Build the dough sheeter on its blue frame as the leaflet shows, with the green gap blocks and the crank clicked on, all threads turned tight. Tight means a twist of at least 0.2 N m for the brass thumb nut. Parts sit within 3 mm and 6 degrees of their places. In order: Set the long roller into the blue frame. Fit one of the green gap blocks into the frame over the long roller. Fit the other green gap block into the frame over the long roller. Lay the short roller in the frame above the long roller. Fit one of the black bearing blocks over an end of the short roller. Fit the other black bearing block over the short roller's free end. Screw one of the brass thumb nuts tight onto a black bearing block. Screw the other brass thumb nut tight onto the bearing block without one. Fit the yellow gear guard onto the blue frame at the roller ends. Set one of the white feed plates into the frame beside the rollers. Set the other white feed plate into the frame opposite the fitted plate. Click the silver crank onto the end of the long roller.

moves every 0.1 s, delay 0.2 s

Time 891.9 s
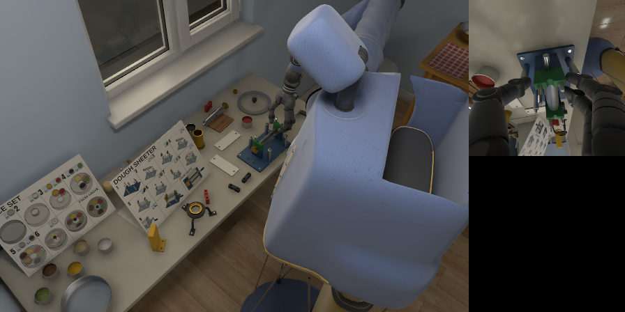C550 R555857600478593471560489421059t500459677i515543678m485539678e641692598

hold
R500490499i500498500
R500480499
R499469498501500500500
R496463499503500500500t500504500i500499500m500496500
R485475498509499499500t500505500m500495500
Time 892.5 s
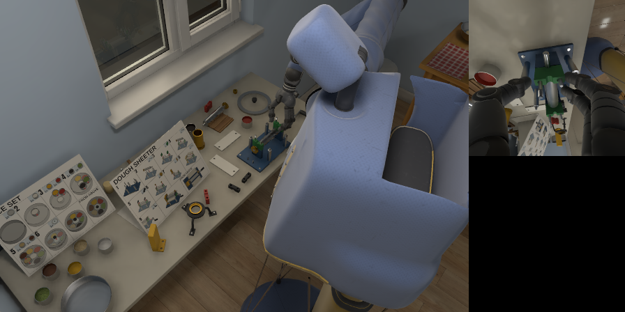C550 R555852600478593471560490421058t500459677i515541678m485539678e646690595

R474492499515498498500t500505500i500501500m500495500e491504505
R468502499517497498500t500505500m500495500e481508511
R467505499518497498500t500503499i500496499m500498499
R466506500518498498500t500511497i500489498m500492498
R464506501518498497500t500502500i500495500m500498500
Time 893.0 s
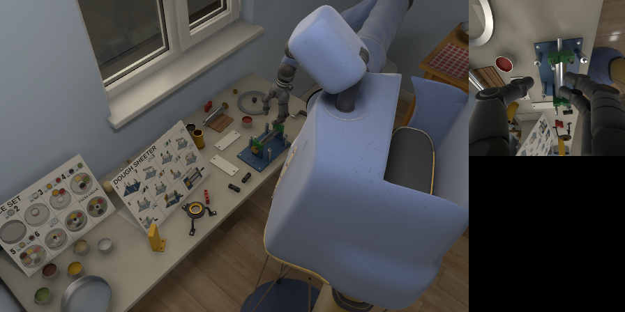C550 R543845601481598492563506422049t500465677i515540678m485533678e642691597

R459507506516496496500i500496501
R453507512514495496500t500501500i500498500m500499500
R451508518510496497500t500498500i500497500m500501500
R453507522505496497500i500498500e444509515
R455506525501496497500t500497501e449508511
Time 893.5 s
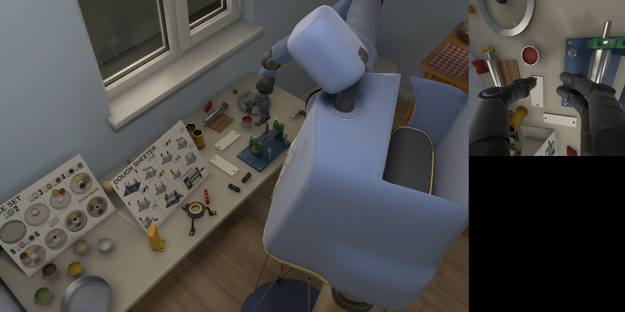C550 R521849606486597520569524432039t500470676i515532678m485530677e615698608

R454504529498495497500t500499501e451507509
R457505529496495497500e452506507
R457504531495496497500e452506505
R457504531494496497500
R459506530493496498500
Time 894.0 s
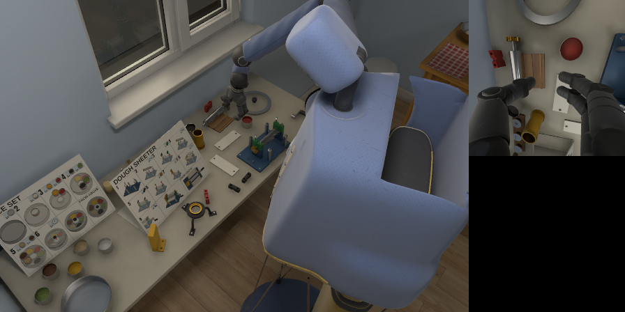C550 R498853620489598517575519437041t500467677i515531678m485531678e593700612

R465511525495497499500
R474518519497497499500
R487518510
R496514503500500500500
R502508499
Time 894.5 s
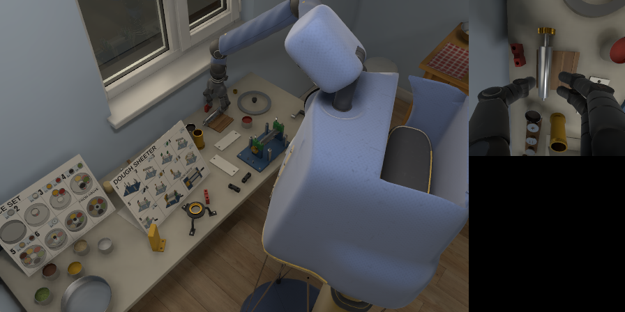C550 R477861636493600505580508441041t500468677i515531678m485531678e566707611

R502503498
hold
hold
hold
R500505499
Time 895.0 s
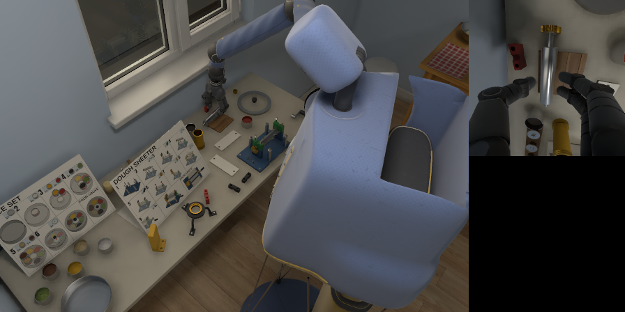C550 R477865636493600505580508441041t500468677i515531678m485531678e565709611

R501512500e488507498
R501519499
R501521500
R502518499
R501512498
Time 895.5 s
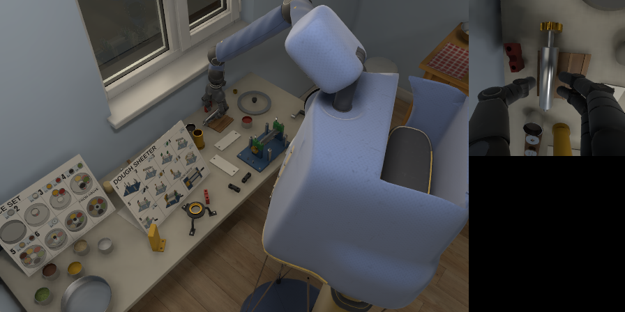C550 R477872636493600505580508441041t500468677i515531678m485531678e561712610

R501505499501500501500
hold
Rt500505500i500496501m500497501
hold
Rt500505500m500496501
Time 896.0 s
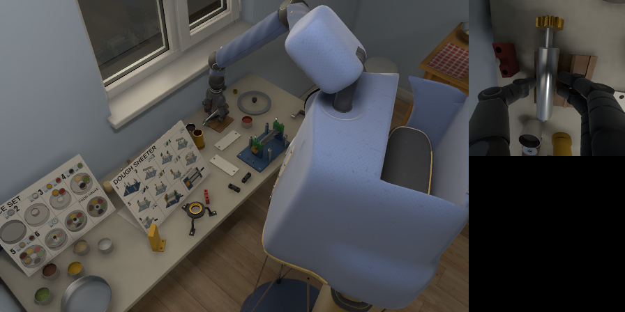C550 R477876636493600505580509441040t500468677i515530677m485531677e560714610

R500501499t500500499i500495500m500495500
Ri500495500m500495500
Rt500499500i500495500m500495500
Rm500495500
Rt500504499i500498499m500498499
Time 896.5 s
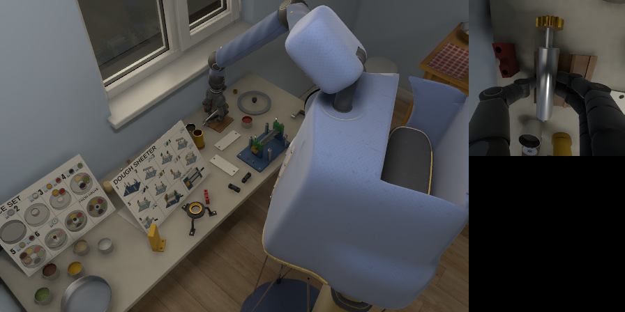C550 R477876636493600505580508441034t500469676i515525678m485525678e559714610

Rt500515495i500491497m500491497
Rt500525490i500484494m500484494
Rt500526489i500481493m500481493
Rt500525490i500480493
Ri500481494m500481494
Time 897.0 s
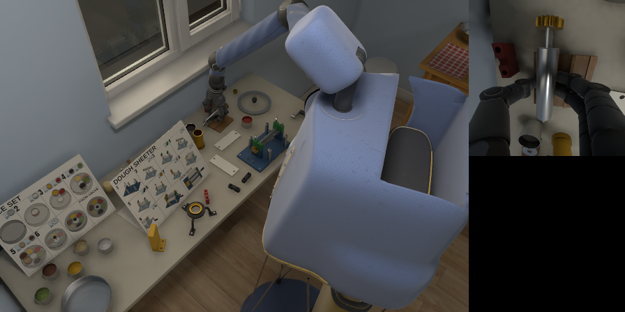C550 R477877636493600505580508441029t500472675i515524677m485524677e559714610

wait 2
R500491499
R501481499
R503467497501503501500
R507458492501507501500
R511463487501512502500
R515476483501516502500e521492502
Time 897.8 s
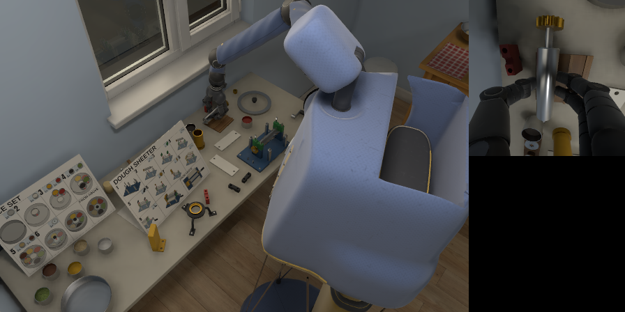C550 R478868636493600506578510438029t500472675i515524677m485524677e568708611

R515483482501518502500e518494501
R515484482501518502500e518494501
R517485483500518503500
R517484482500518503500
R517483482501518503500
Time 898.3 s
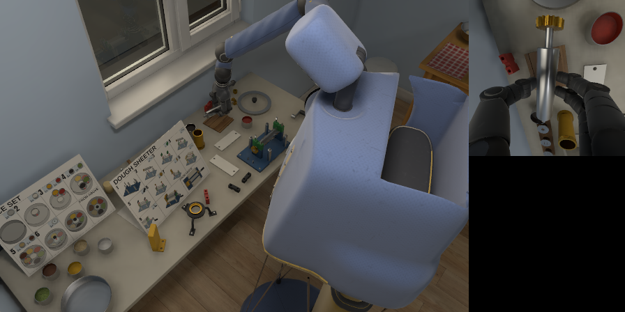C550 R486857627491599512555514418029t500472675i515524677m485524677e581704612

R516484482501518504500
R516484482501518504500
R516484482501518503500
R517485482500517504500
R517485482500517504500
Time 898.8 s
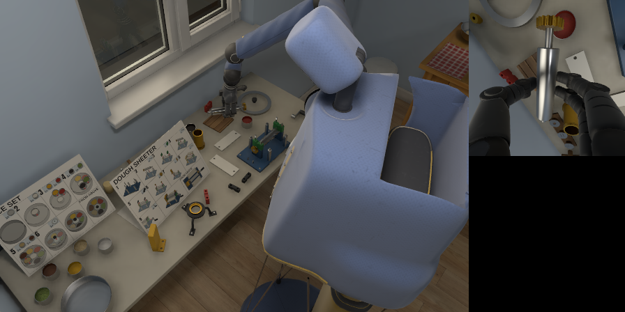C550 R494850618489598517522519404029t500472675i515524677m485524677e594701611

R517484482500518504500
R515484482500518505500
R516486483500517505500
R516486484500517505500
R516487485499518505500
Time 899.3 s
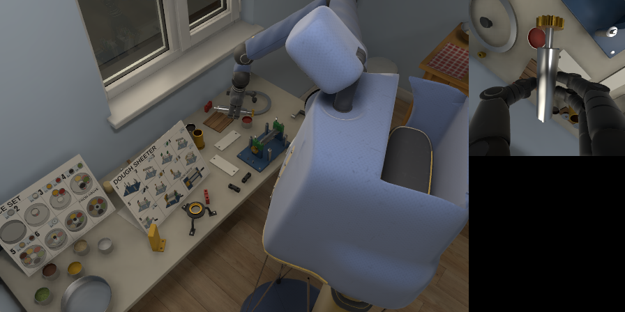C550 R503843609487597522486520403029t500472675i515524677m485524677e605699610

R514488485499518505500
R514489485499517505500
R514489485499517505500
R515489487498517505500
R514490488498517505500
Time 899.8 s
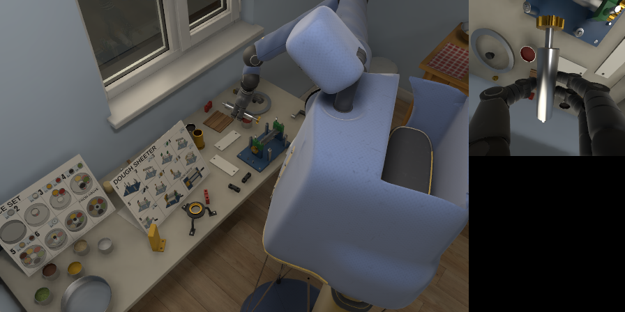C550 R511837601486596525453516413029t500472675i515524677m485524677e614697608

R514492488498517505500
R514492488497518505500
R513493490497517506500
R512494490497517506500
R512494490497517505500
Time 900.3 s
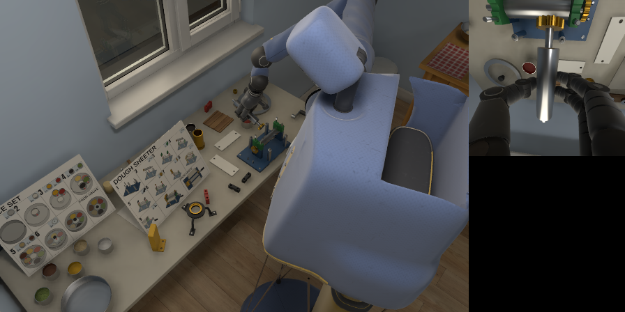C550 R519834596485595526426507433029t500472675i515524677m485524677e622695605

R512494490497517505500
R512495491496517505500
R512496493496517505500t500524491i500480493m500480493
R511496493496517505500
R511497493496517505500
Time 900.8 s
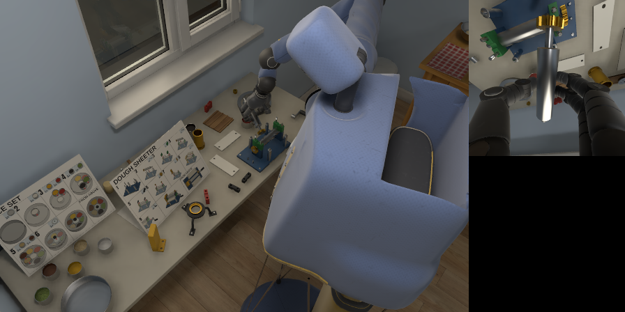C550 R525833592484595526409496458029t500472675i515524677m485524677e627694604

R511498494496517505500
R511498495495517505500
R510498494495517505500e516498492
R510498494495517505500
R511499494495518505500
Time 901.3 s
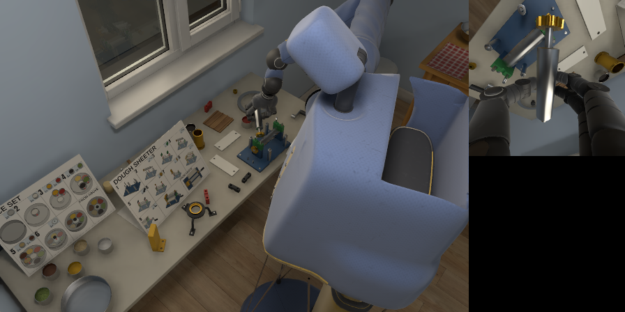C550 R531833589483596523401484494029t500472676i515524677m485524677e634691601

R512500494495517505500
R510498494495517505500
R510498495495517504500
R510498495495517504500
R510498494495517504500
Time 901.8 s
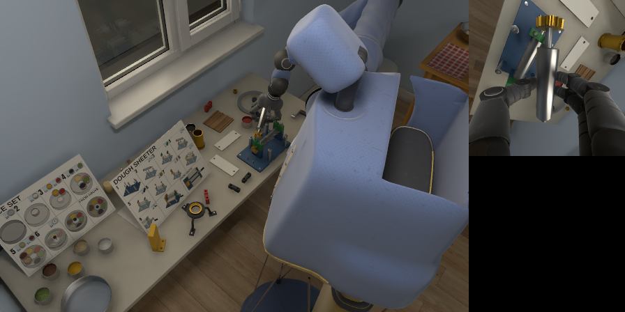C550 R536834586482596520407476528029t500472676i515524677m485524677e640690598

R511498494495517504500
R511500495496516504500
R509509496496514503500
R507518496497511502500
R503518497498506501500e494505503
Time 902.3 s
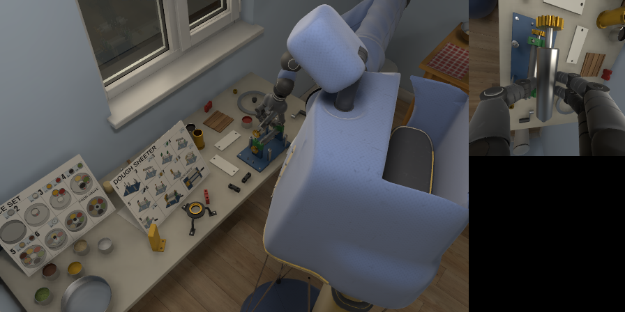C550 R541835584481596518421474556029t500472676i515524677m485524677e645688595

R501514498
R500507499
R501501498
R501497498
hold
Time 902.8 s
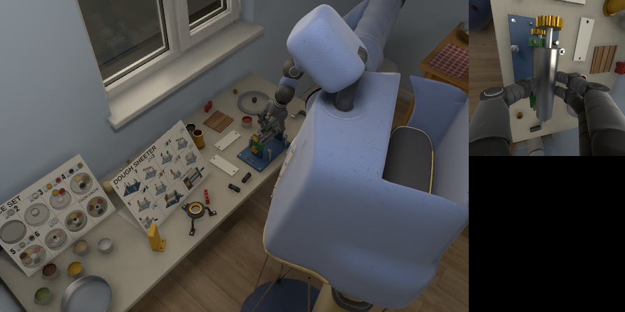C550 R543844584481597517428475565029t500472676i515523677m485524677e641690598

hold
hold
R500503499
R499509499
R499513499
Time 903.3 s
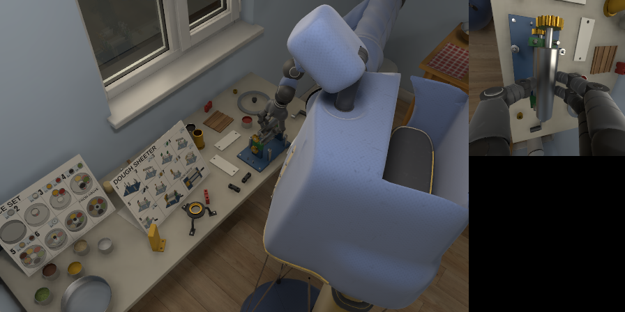C550 R543845584481597517428474565029t500472676i515523677m485524677e640691598

R500515500501501500500
R501512499
R501507498
R501504498
R501503498
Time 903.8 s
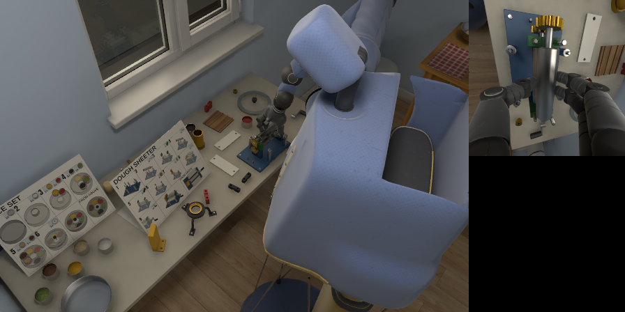C550 R542853584481597518428474565029t500472676i515523677m485524677e634693601

R501501499
hold
hold
hold
R500499499t500513496i500490497m500490497
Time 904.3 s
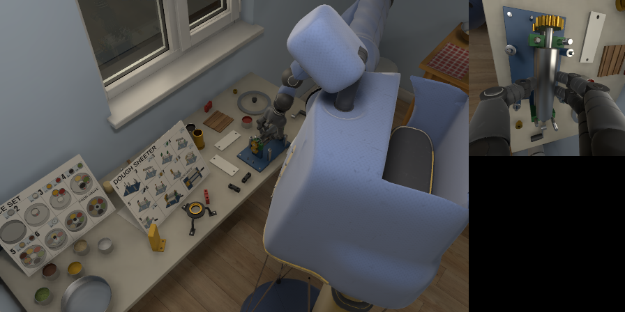C550 R543855584481597518429474565031t500471676i515524678m485524678e632693602

Rt500499500i500499500m500499500
Rt500498500i500501500m500501500
Rt500498500i500503500m500503500
Rt500497500i500504500m500504500
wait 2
Rt500501500i500504500m500504500
R501494498t500500501
R501486498
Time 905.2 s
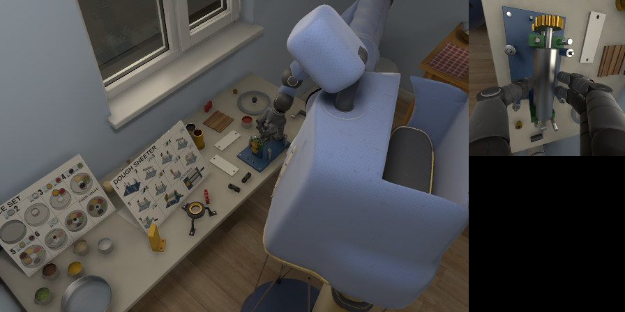C550 R542855584481597518429474565039t500467676i515528678m485528678e632693602

R499476497501499500500t500499500
R498467494502496499500
R496467490504492497500t500492500i500509500m500508500e513497495
R492477485507488494500t500491500i500510500m500509500
R489488481507486493500m500508500
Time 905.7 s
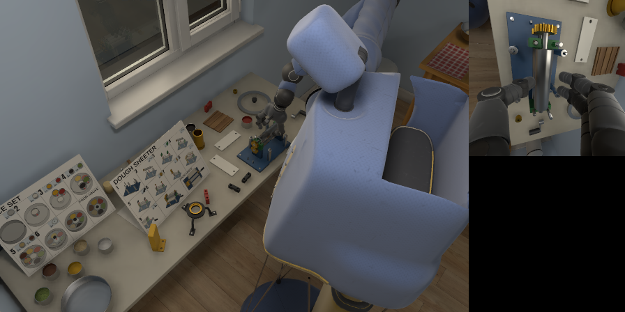C550 R542846583481596518427473563042t500467676i515531678m485531678e638691599

R488493480506484494500
R488497480504483494500
R489500479502483494500
R489501478501483495500
R489501479501482496500
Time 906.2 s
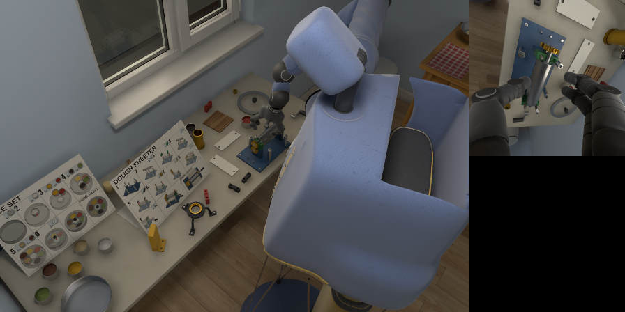C550 R536839573485596524409477534061t500458676i515541678m485541678e626695604

R489501479501482496500e478505507
R489502479501483496500
R489502479501483496500
R490502479501482496500
R489501479501482496500
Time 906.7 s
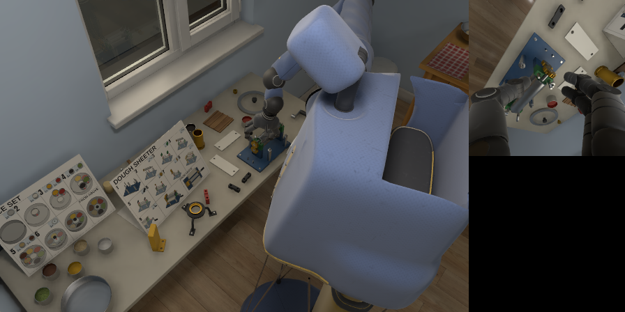C550 R530841562485597520401485501061t500458676i515541678m485541678e612699608

R490501479501482496500
R489502479501482497500
R489502479501482497500e477505504
R489506479501483497500
R488513479501483498500
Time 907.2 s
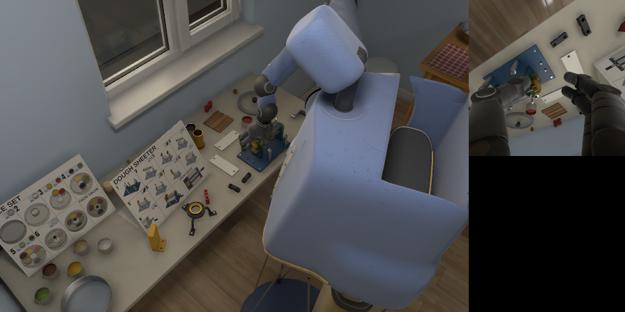C550 R524843551485597517406492467061t500458676i515541678m485541678e597704611

R489524480502482500500
R491534480503482501500
R493539483503486502500e483522498
R495540487502490502500e487521497
R497534493501494502500e493516497
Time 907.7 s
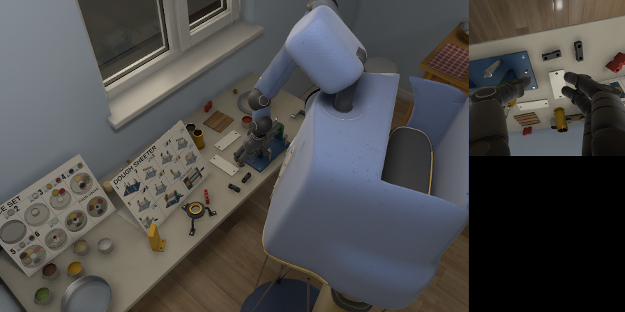C550 R518856541482597515422496437061t500458676i515541678m485541678e582715611

R499523497e499510498
R500513499
R501505499
R501501499
hold
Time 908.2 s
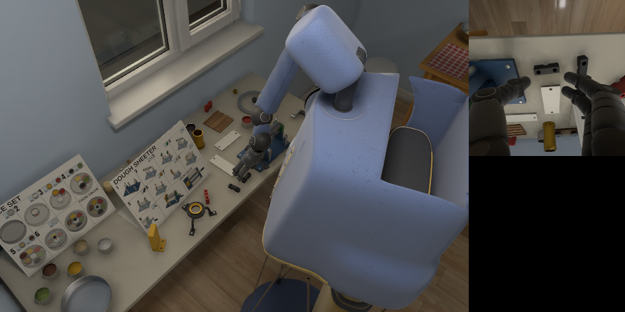C550 R516870538479597515427495432061t500458676i515541678m485541678e578721609

hold
hold
R500503499
R500508500
R500512500
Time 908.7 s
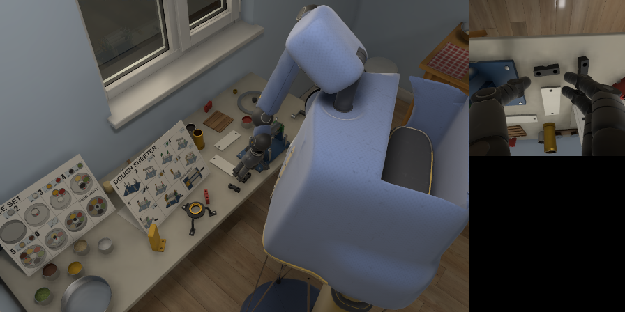C550 R516871538479597515427495432061t500458676i515541678m485541678e578721609

R500514499
R501512498
R500507498
R501503498
R501500499
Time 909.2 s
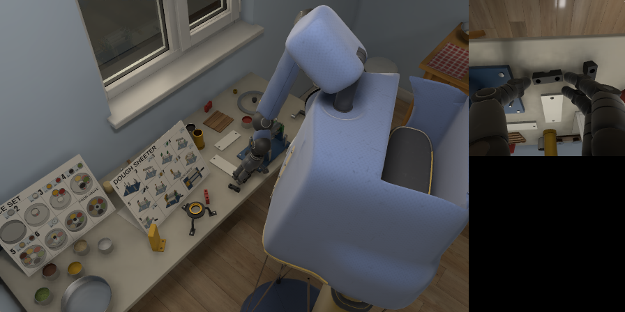C550 R516878538479597515427495432061t500458676i515541678m485541678e576725608

hold
Rt500504500i500496500m500496500
Rt500510500i500490500m500495500
Rt500505500
Rt500505500i500495500m500495500
Rt500499500i500501500m500495500
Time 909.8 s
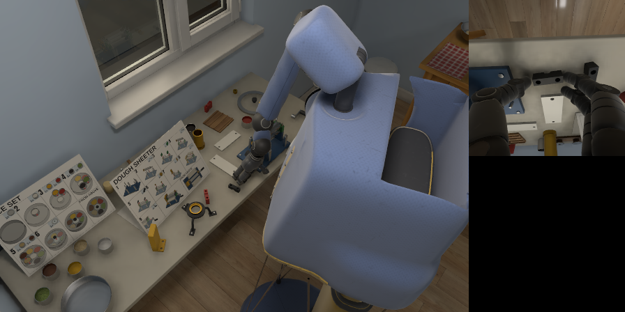C550 R516878538479597516427495432053t500462676i515537678m485537678e575725608

Rm500495500
Rt500510498i500492499m500495499
Rt500520495i500483496m500488497
Rt500528491i500476494m500483495
Rt500525492
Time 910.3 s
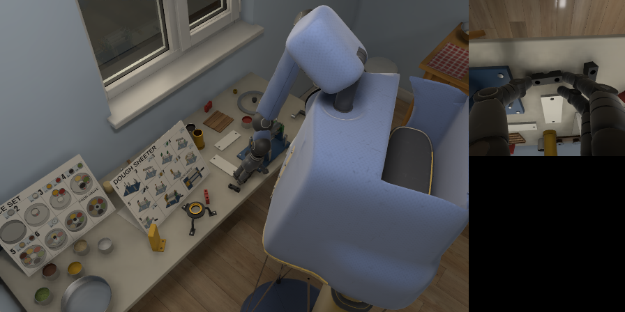C550 R516878538479597515427495432047t500464676i515537678m485530677e576725608

Rt500525492i500472493m500490497
Rt500521494i500475494m500497499
Rt500517495i500477495m500502501
R500498499t500511497i500480496m500507502
R500491499t500509498i500482497m500508503
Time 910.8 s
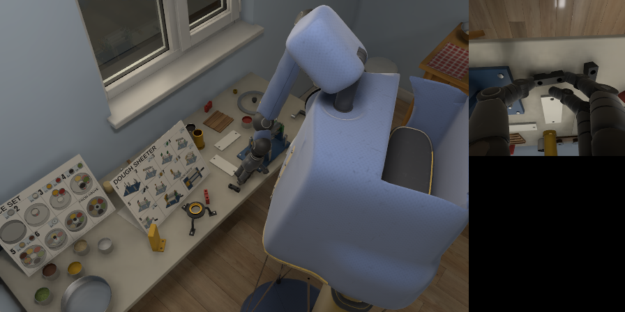C550 R516878538479597515427494432036t500469675i515539678m485514673e576725608

R501482499t500507499i500483497m500507503
R503469502500502499500e514481505
R505460506499505499500i500481496m500502500e519474505
R510461513497511499500i500483497m500501500e529471504
R515467519496516499500i500485497m500501500
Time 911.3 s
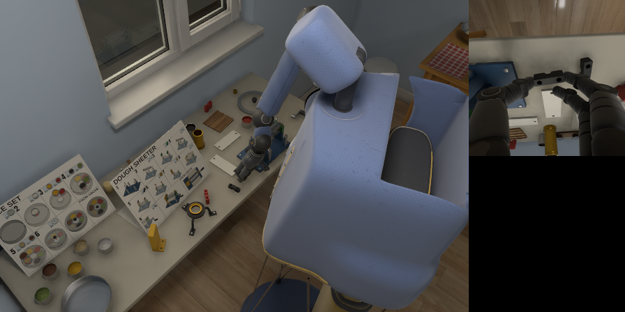C550 R517868539479597515426494433042t500467676i515538679m485523676e582718610

R516470522496518499500t500508498
R516471524497518499500m500501500
R516471523497518499500i500484497
R516471523497519498500
R516473522498519498500t500510497i500483496
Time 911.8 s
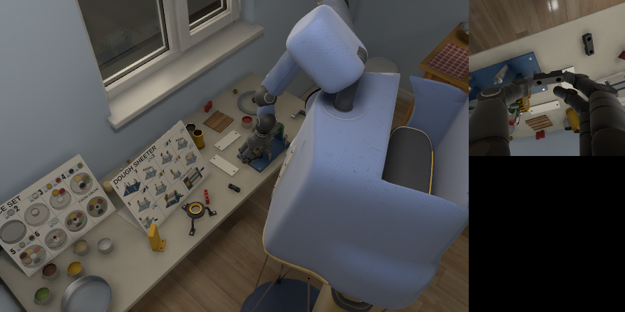C550 R524853550484598513411492456042t500466677i515538679m485524676e598707610

R515474522498518498500m500499500
R515476522498518498500t500511497i500483496
R516479523499519498500i500482496m500498500
R516483522500519498500t500512497
R516485522500518498500
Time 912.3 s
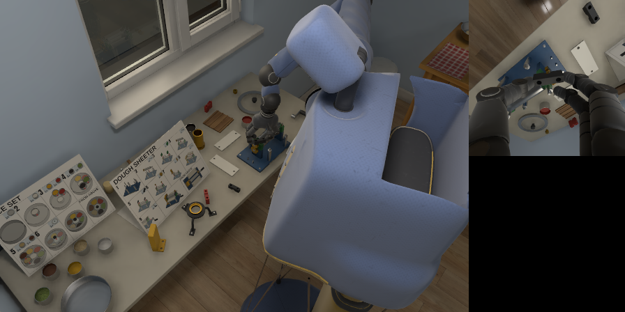C550 R534837564492599513400493494042t500466676i515538679m485524676e620696606

R515487522500518498500t500511498i500484497
R516489522501518498500t500510498i500485497m500501500
R516492522502518498500t500509498m500502500
R516495521502519498500t500508498i500486497e512499494
R515497522502519497500t500507498m500502500e509501497
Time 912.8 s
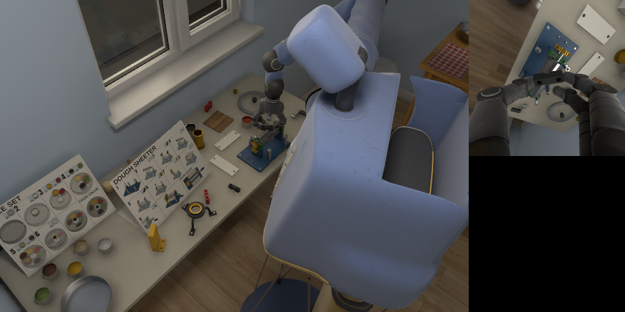C550 R543831577500599514404496529042t500466677i515538679m485523676e630692603

R515498522503518497500i500484496
R515499521503518498500t500509498i500483496m500499500
R516499521504518498500t500512497i500482496
R516499521504518498500t500514496i500481495m500496499
R515501520504517498500
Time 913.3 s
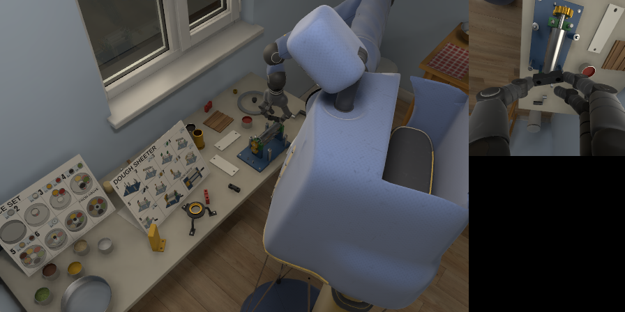C550 R551830590509598516421497561043t500465677i515537679m485524676e633692601

R512510517504514499500
R509518513503511499500t500513497i500483496
R506519506502506499500
R502515501t500512497m500501500
R500508498t500511498i500483497
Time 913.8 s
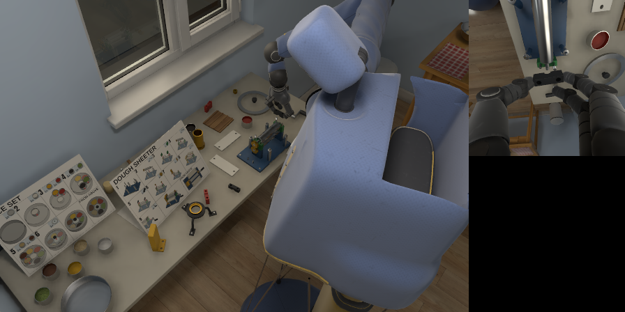C550 R558835599516597519439495579041t500466676i515537679m485521675e632692602

R501503498t500510498i500484497m500502501
Ri500482496
Ri500484497
Rt500509498m500501500
Rt500508498i500485497m500501500
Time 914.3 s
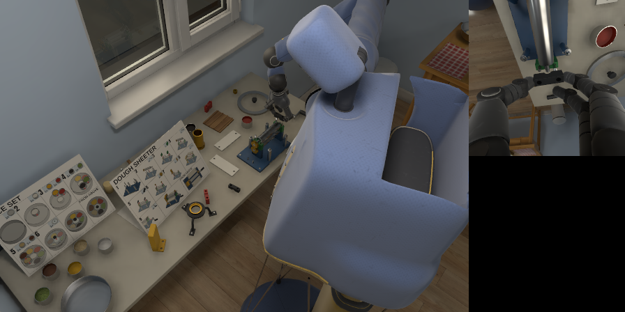C550 R558840600517597519440495579042t500466677i515538679m485523676e629693603

Rm500502500
hold
Rt500509498i500483496m500501500
R501499498501501502500t500510498i500482496m500498500
R502500498501502503500t500511497i500481495
R502501498
R501503499i500484496
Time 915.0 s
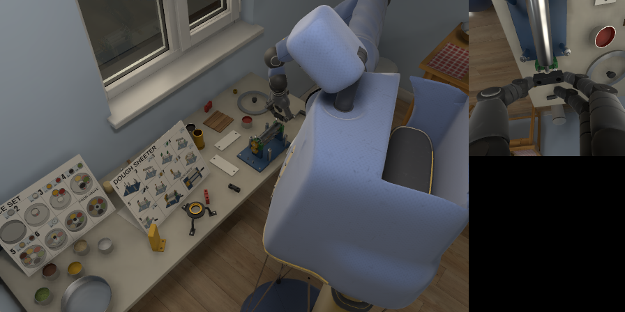C550 R559840600515597520441493580042t500466677i515537679m485523676e631693602

R500504499
R500504499t500509498i500485497m500501500
hold
Ri500485497
Ri500484497m500501500
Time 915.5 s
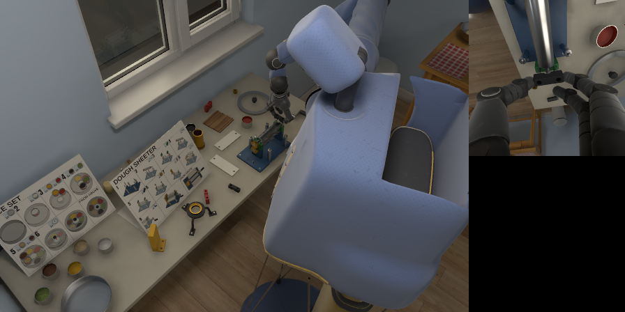C550 R559843600515597520441493580042t500466677i515538679m485523676e630693603

Ri500483496
R500499498
R501502499
R501506499499500500500t500510497i500482496m500499499
R500510498
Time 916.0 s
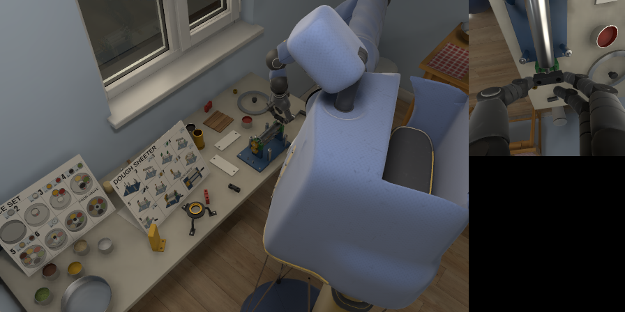C550 R559844600515597520441493580042t500466677i515537678m485524676e629693603

R500511498t500511497m500499500
R501511499t500513497i500481496m500498500
R501509499t500515496i500479495m500497499
R501504498m500497499
Rt500513497i500482496m500499500
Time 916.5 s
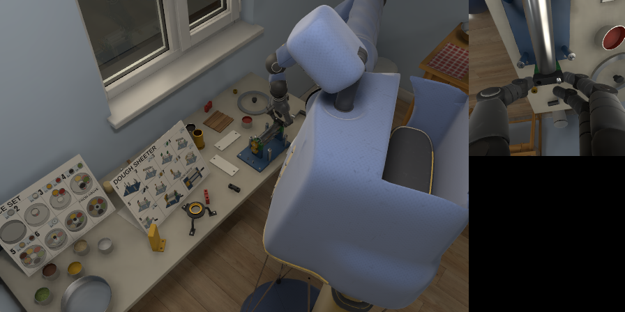C550 R559850600515597519441494581041t500466676i515537678m485522676e626695604

Rt500512497m500501500
Rt500511498i500483497m500502501
Rt500510498
Ri500483497m500502501
Rt500509498i500484497
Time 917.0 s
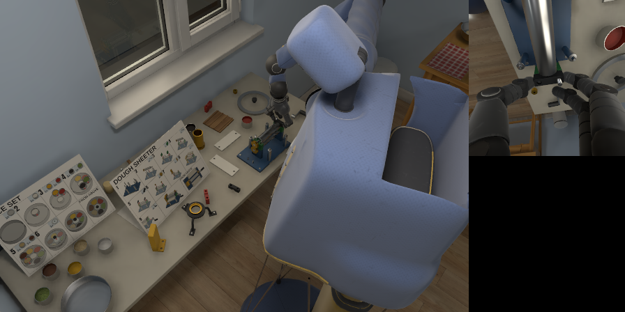C550 R559850600515597519441494581041t500467677i515538679m485522676e626695604

Rt500506499i500489498
Rt500501500i500497500m500499500
Rt500499500i500501500m500501500
Rt500498500i500502500m500502500
Rt500497500i500503500m500504500
